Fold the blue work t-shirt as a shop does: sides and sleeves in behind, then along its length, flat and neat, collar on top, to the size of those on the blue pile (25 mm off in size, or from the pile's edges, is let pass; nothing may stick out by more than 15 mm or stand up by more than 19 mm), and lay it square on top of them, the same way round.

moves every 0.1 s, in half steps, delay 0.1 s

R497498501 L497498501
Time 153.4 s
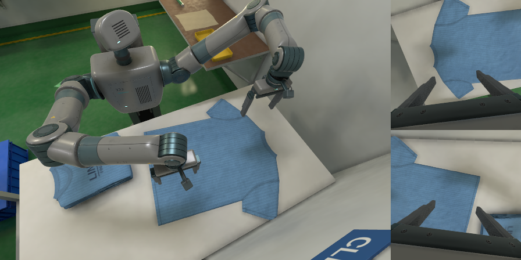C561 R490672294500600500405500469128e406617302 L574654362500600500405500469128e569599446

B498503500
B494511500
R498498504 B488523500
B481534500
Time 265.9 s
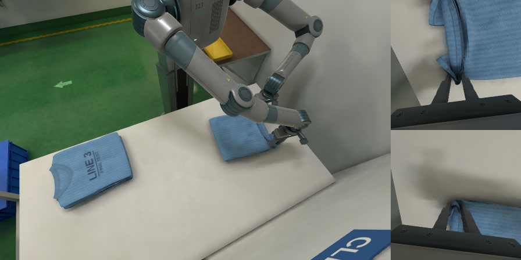C561 R623726355500600500404500474032e543628355 L607726410500600500404500474032e652628475

L498498499
hold
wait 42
R497498501500500500490 L497498501500500500490
hold
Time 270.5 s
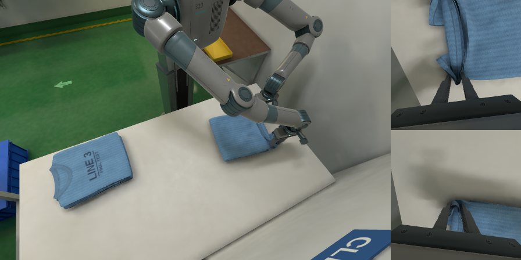C561 R623726355500600500404500474030e543628355 L607726410500600500404500474030e652628475

hold
hold
hold
hold
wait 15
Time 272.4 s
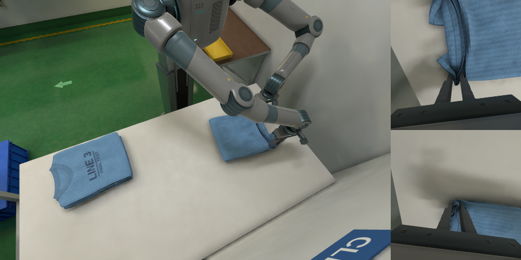C561 R623727355500600500404500474023e543628355 L607726410500600500404500474022e652628475

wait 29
R497498501498500499490 L500498500500500500490
hold
R497498501500500500497
hold
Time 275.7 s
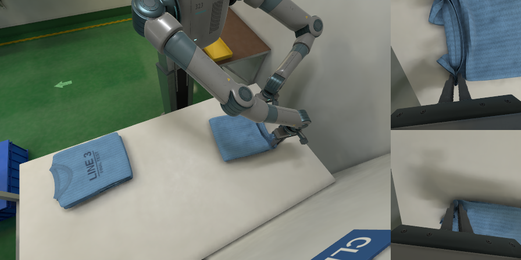C561 R623727355500600500404500474010e543628355 L608726410500600500404500474012e652628475

R497498501500500500495 L497498501500500500494
R497498501500500500495 L497498501500500500494
hold
hold
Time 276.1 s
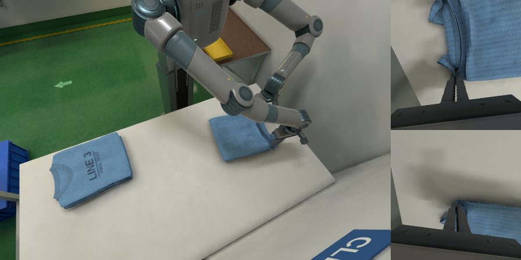C561 R624727355500600500404500473005e544628356 L608726410500600500404500474005e652628475

hold
R495498502500500500490 L497500501500500500490
hold
hold
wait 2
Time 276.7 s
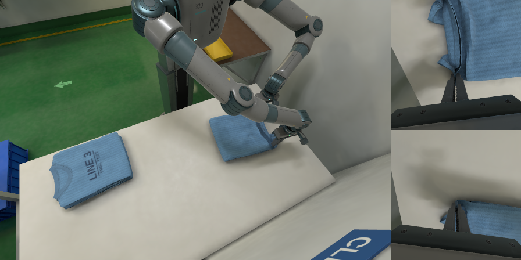C561 R624727355500600500404500473005e544628356 L608727410499600500404499474005e652628475

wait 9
R496494500 L497494501
R494490499e500488496 L496490500
R490480497e496486487 L492482498
R487472495e491480478 L488474498
R480462494 L482462495
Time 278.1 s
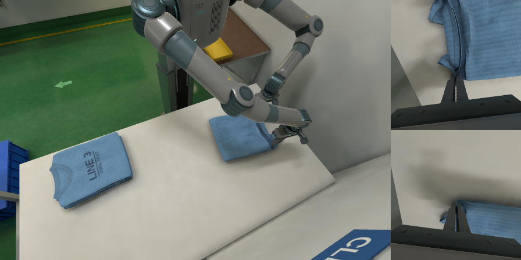C561 R623725355500600500404500473005e543626354 L607725410499600500404499474005e652628475

R473454491 L473454495
R464444488 L465446493
R455438486 L455440490
R447430481 L447432488501500498500
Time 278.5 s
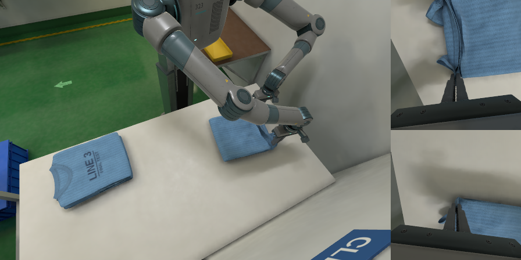C561 R619718354500600500404500474005e540622347 L603718409499600500404500473005e652626474

R437426478 L439426484
R431420477e442448425 L431422482e496478439
R424420476e440444428 L426420482
R423418476 L424418481
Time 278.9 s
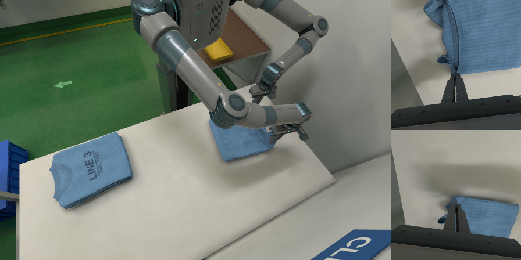C561 R610707350501600500404501473005e531615335 L594707406500600500404500473005e652624467

R420420476 L422420482
R420420476 L422420482
R418422475 L420422481
R419422474 L420424481
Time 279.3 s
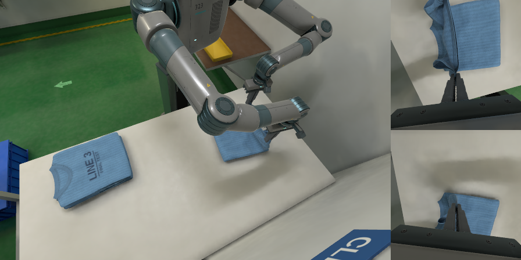C561 R596693346501600500404501473005e517605322 L581693403500600500404500473005e649620452

R418424475 L418424480
R418424475 L419424478
R417426477e428448460 L417424477
R418426475e426450464 L416426479
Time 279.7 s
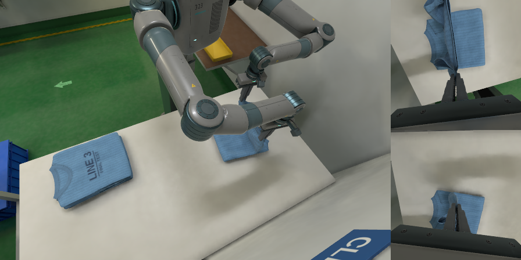C561 R585683342500600500404500473005e508599316 L570682400500600500404500473005e645617441

R417426477e424454467 L416428479
R415428476e421456470 L415428481
R414430475 L414430480
R414432475 L412432479
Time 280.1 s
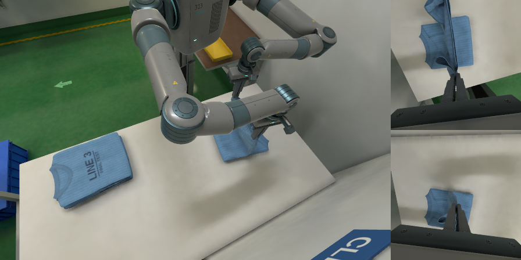C561 R572671338501600500404500473005e495591310 L557671396500600500404500473005e637612426

R411432476 L411434476
R408436477 L410438478e430444418
R406440476 L408442477e432420422
R406448476 L407448479e425424427
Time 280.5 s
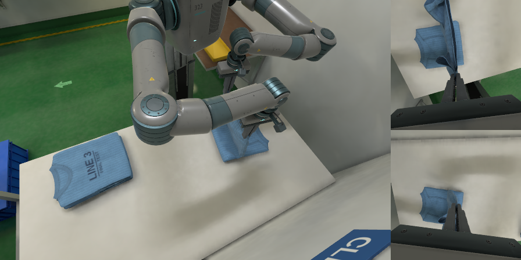C561 R558661334501600500404501473005e480585306 L543661392500600501404500473005e625605411

R408454477 L407456479e426440434
R413464477 L412464479
R418474480 L418474480
R428482483 L428482483
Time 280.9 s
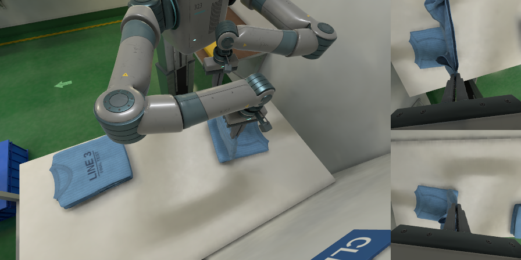C561 R544654330501600500404501473005e465581305 L528654389501600501404501473005e613594400

R438490486 L436490485
R449496489 L447496488
R459500492 L459500492
R471500496 L471500496
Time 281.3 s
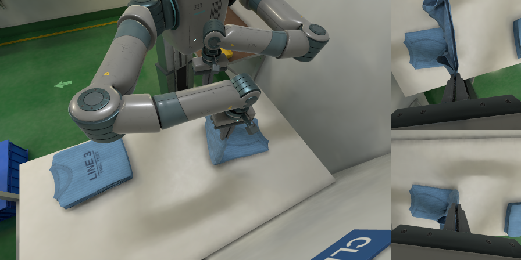C561 R534653327500600500404500473005e453580305 L518653386500600501404501473005e602593394

R479500498 L480500499
L488500501
hold
hold
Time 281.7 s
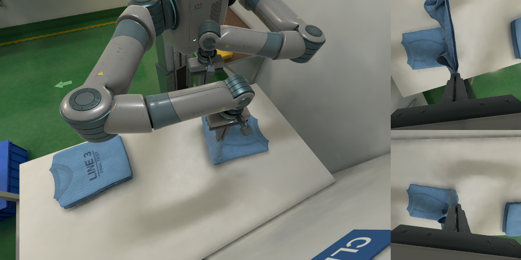C561 R531653327500600500404500473005e449581306 L515653385500600501404500473005e599593392

hold
hold
hold
R503498504 L502498505
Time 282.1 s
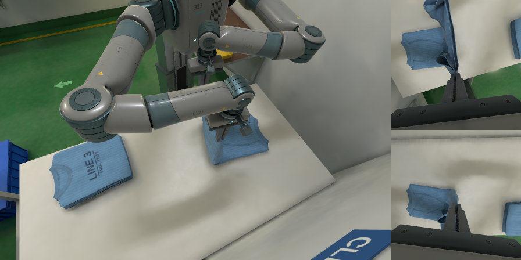C561 R530653327500600500404500473005e449581306 L515653385500600501404500473005e598593392

R504498505 L503498506
hold
hold
hold
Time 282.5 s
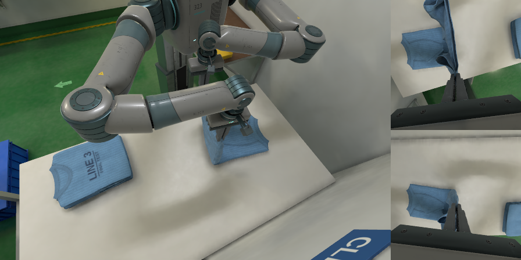C561 R531653327500600500404500473005e449581306 L515653385500600501404500473005e599593392

hold
hold
hold
hold
hold
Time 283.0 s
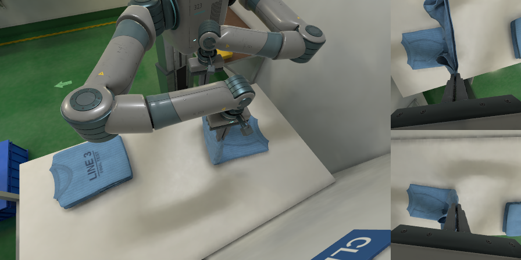C561 R531653327500600500404500473005e449581306 L515653385500600501404500473005e599593392

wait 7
R504498505 L503498504
R508500506 L506500505
R516502508 L514504507499500502500
R524506510499500502500 L522508509
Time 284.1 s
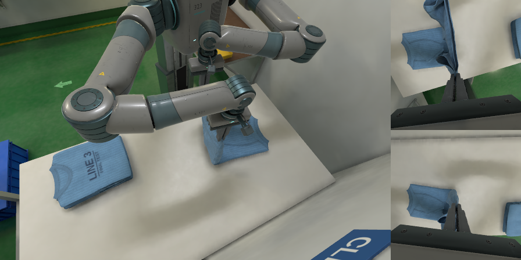C561 R532653327500600500404500474005e450581306 L516653385500600501404500473005e599593392

R532512512498500504500 L532514512498500504500
R540518514497500505500 L540518514499500506500
R545528517496500507500e569504498 L547526518498500508500
R553534519496500507500 L553534519498500508500
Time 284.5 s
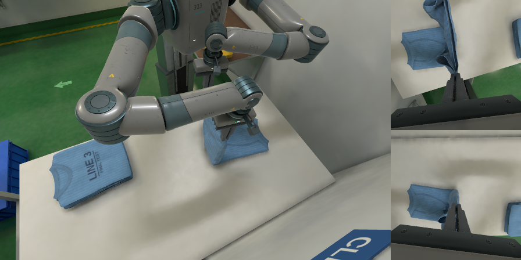C561 R537656329497600500404497474005e459582305 L521656387497600500404497474005e607596396

R560542520496500507500 L559544522498500508500
R563548522495500509500 L563550522497500510500
R565556522497500510500 L567556523497500510500
R567560523497500510500 L567562523497500510500
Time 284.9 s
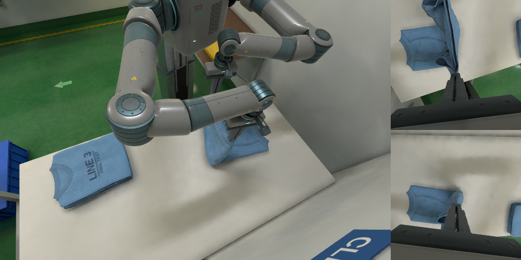C561 R546663331493600498404493474005e469583305 L530663389493600499404493474005e616601403

R568562522497500510500 L567562523497500510500
R568562522495500509500 L567564523497500510500
R568564522495500509500 L567564523496500512500
R567564523495500509500 L565564522496500512500
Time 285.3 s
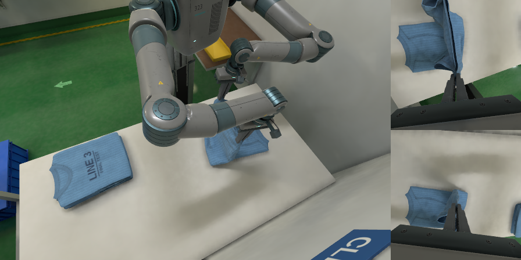C561 R556673334487599497404487474005e485589307 L540673392487599497404487474005e628610415

R565564522496500512500 L565566522497500510500
R565564522497500510500 L565566522497500510500
R564564520495500509500e597536544 L564566520497498510500
R564564520495500509500e590540547 L565566522497498510500
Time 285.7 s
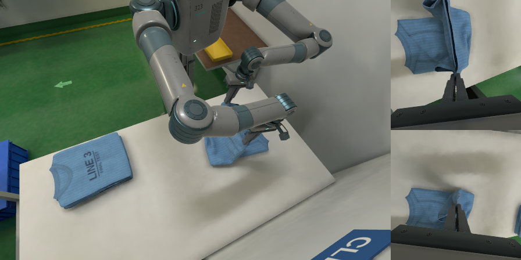C561 R567683337481598496405481474005e500596312 L551683395481598496405481474005e639618431

R564564520495500509500e592540552 L563564522497500510500
R563566522495500509500 L563566522495500509500
R563566522495498509500 L564566520495500509500
R561566521496498507500 L564566520495500509500
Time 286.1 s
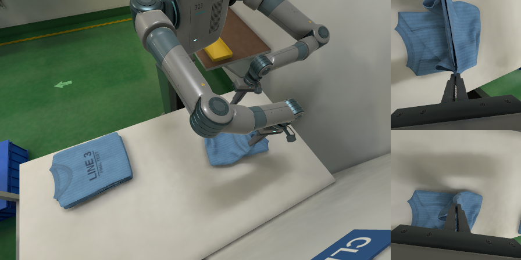C561 R578694340476597494407475475005e514602320 L561694398476597494407475474005e646623448

R562566519496498507500 L564566520497500510500
R562564519496500507500 L562566519497500510500
R562564519496500507500 L562566519498500508500e516508578
R560562520496500507500 L560564520496500507500e512506572
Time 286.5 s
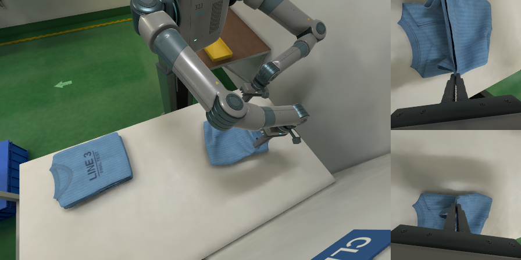C561 R588705343471595492408470475005e527610330 L571705401470595493408469475005e650626463

R556560518496500507500 L558560519496500507500
R551556515497500505500 L552554518496498507500
R545548514497500505500 L545548514
R539540511 L539542511498500504500
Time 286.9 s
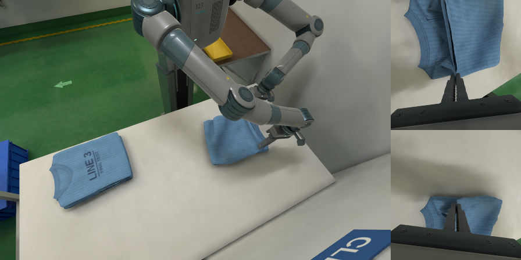C561 R597715345466594491410465475005e539618345 L581715404466594491410465475005e652628474

R530532511 L531534509500500504500
R523526508497498501500 L523526508
R515518506 L517518507
R509510505 L509510505
